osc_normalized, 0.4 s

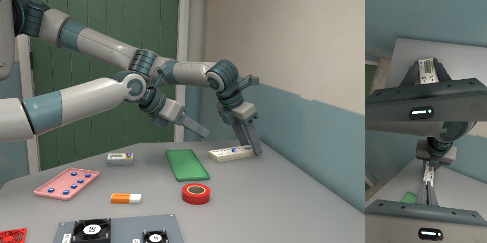R 736 260 84, 46 71 -54, 85 -52 4, 4. L 842 397 20, 28 41 -87, 83 -56 1, 50. Camera 1075 -509 332, -45 86 -25, 88 47 4

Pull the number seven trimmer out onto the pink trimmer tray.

[-0.311, -0.475, 0.071, -0.295, 0.132, 0.080, 1.00, 0.000, 0.000, 0.000, 0.000, 0.000, 0.000, 0.39]
